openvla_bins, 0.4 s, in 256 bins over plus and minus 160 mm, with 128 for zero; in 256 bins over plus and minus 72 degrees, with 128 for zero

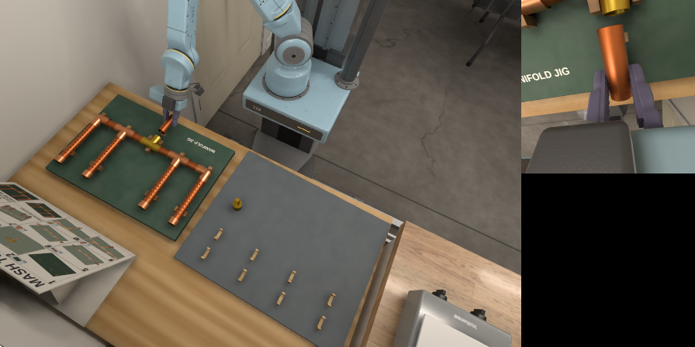R -264 -157 1003, -26 75 61, -88 -44 17, 20. Base. Camera 883, 7 -47 -88

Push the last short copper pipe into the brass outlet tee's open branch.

127 131 132 128 128 128 0 128 128 128
